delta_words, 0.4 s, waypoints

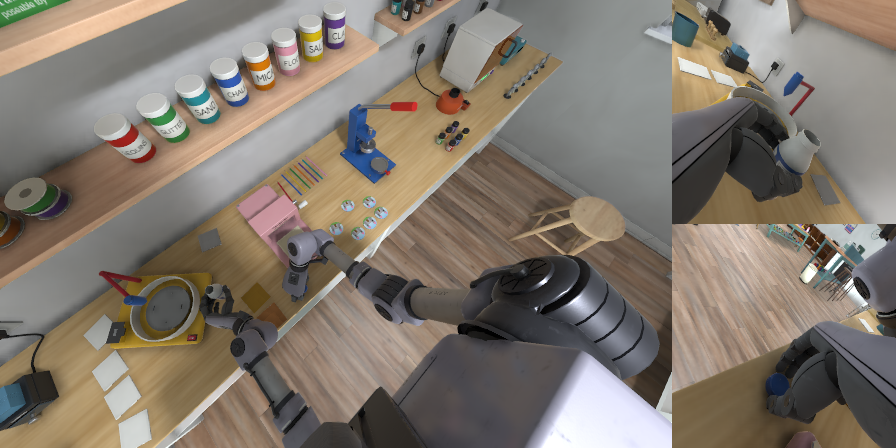R -124 873 106, 0 100 0, -29 0 -96, 32, tips 15 22 125, 22 69 126, 5 70 126, -12 43 56, -28 40 51. L -391 770 78, -42 29 86, 90 0 44, 37, tips 15 -19 125, 23 -71 125, 5 -71 125, -13 -68 121, -33 -69 109. Base. Camera 1691, 0 92 39, 100 0 0

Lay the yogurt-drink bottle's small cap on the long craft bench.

R right 21 up 42 near 1 ccw 1 open 21t500490500i501512500m500511500r500497509l501498507 L right 0 tipleft 1 close 15t503477494i500512497m500508497r499502500l500500500 B500500500
